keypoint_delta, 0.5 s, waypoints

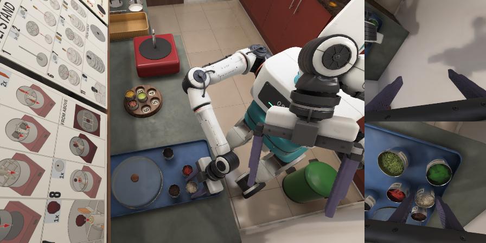R 55 839 161, -40 90 -14, 31 0 -95, 60. L 219 397 67, -3 76 -65, 82 -35 -45, 128. Base. Camera 884, 2 86 50, 100 -2 0

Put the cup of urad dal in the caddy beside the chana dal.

R500500500506499480493500520 B500500500
